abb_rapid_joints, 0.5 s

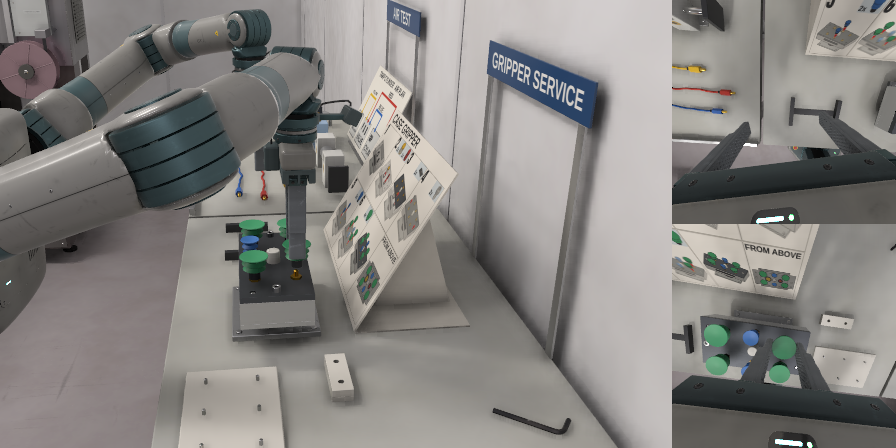R joints 114 21 -95 98 -67 91 -109, 560 -42 154, 0 0 -100, 9 -100 0, 42. L joints 130 68 -107 116 -68 101 -114, 467 400 162, -1 0 -100, 30 -95 0, 127. Torso joints 595. Base. Camera 570 -1010 584, 5 92 -38, 100 -5 1
T_ROB_R: MoveAbsJ [114.5,21.1,-95.2,98.0,-66.9,90.6,-109.1], vmax, fine, tool0;
T_ROB_R: g_MoveTo 42.0;
T_ROB_L: MoveAbsJ [129.9,67.5,-107.5,116.2,-68.0,101.3,-114.2], vmax, fine, tool0;
T_ROB_L: g_MoveTo 127.0;
Set_torso [595.0];
Set_base [0.0,0.0,0.0];

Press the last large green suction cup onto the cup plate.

T_ROB_R: MoveAbsJ [112.9,21.3,-95.8,99.6,-68.6,89.1,-108.4], vmax, fine, tool0;
T_ROB_R: g_MoveTo 32.1;
T_ROB_L: MoveAbsJ [129.9,67.5,-107.5,116.1,-68.0,101.3,-114.3], vmax, fine, tool0;
Set_base [0.1,-0.1,0.0];
